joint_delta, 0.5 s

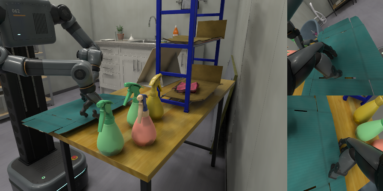R joints 42 15 -42 63 40 -73 -6, 610 -69 15, -28 -27 -92, 66 65 -39, 29, tips 17 15 108, 27 77 109, 6 44 75, -13 40 66. L joints 12 39 -43 117 45 -64 -16, 437 69 46, -3 6 -100, -38 92 7, 52, tips 17 -13 124, 27 -81 125, 6 -81 125, -16 -82 121. Torso joints 680. Base. Camera 1250 -613 413, -53 78 -34, 83 56 -1

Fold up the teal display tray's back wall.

R501499500498501501499499t500500500i501500500m500500500r500500500 L532473509398567560395501t500500500i500500500m500500500r500500500
